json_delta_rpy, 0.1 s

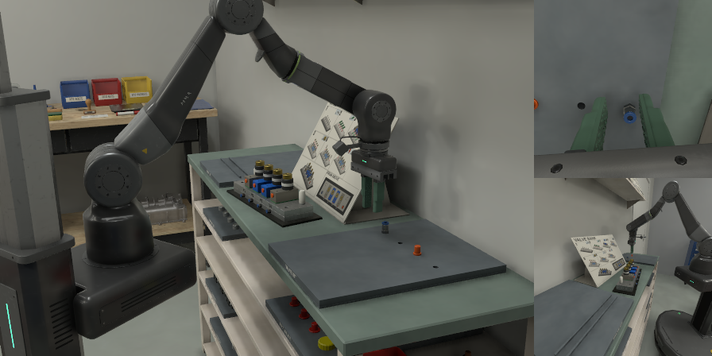R 470 -404 99, 0 1 -100, 43 90 0, 31. Base. Camera -715 -1007 548, 76 58 -28, 60 -80 -3

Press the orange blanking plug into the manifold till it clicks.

{"arm": {"position": {"x": -6.5, "y": -22.1, "z": -2.6}}}
